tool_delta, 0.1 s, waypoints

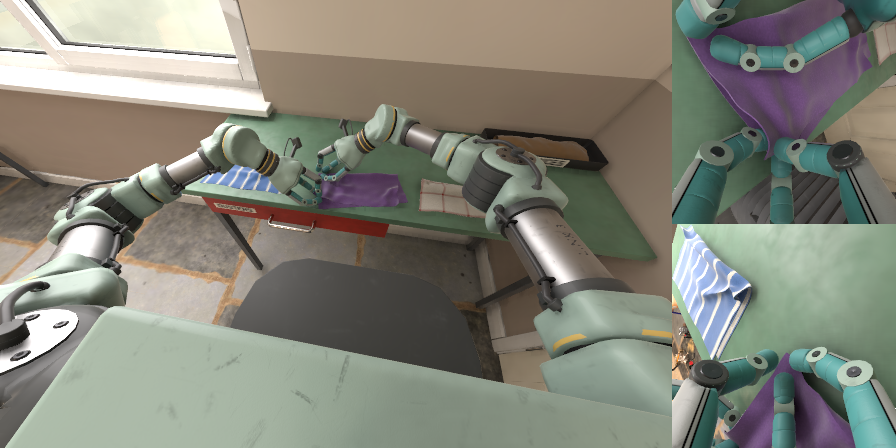R -38 484 519, -70 71 8, 70 71 -9, 12, tips 0 -14 147, 12 7 147, -12 7 147. L -47 475 417, 69 72 5, 72 -69 5, 3, tips 0 -1 140, 10 -10 148, -10 -9 148. Base. Head 10 56. Camera 1243, 0 83 55, 100 0 0

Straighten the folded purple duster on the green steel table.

R500496493500499499501t500500500i499500500m501504501 L496501501500501499499t500493495i499505498m501504499 B500499500 E501500
